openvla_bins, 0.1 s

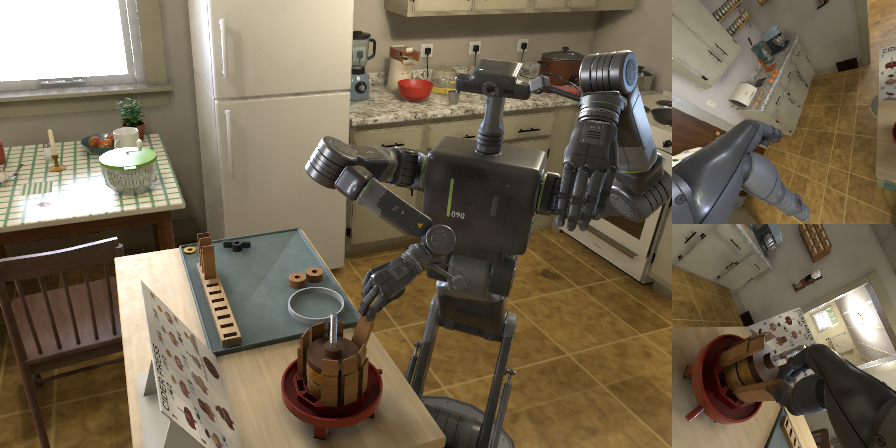R 76 200 1321, -51 74 44, -60 6 -80, 3, tips 15 38 124, 23 56 125, 6 56 125, -10 43 56, -22 42 51. L 379 -30 965, -3 89 46, 40 -42 82, 96, tips 15 12 123, 21 -106 124, 4 -106 125, -13 -107 122, -28 -104 102. Base. Camera 999, 3 -89 -46

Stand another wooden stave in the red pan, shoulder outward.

127 131 128 127 127 128 0 128 128 128 128 128 128 128 128 128 128 128 128 128 128 128 128 128 128 128 128 128 255 128 128 128 128 128 128 128 128 128 128 128 128 128 128 128 128 128 128
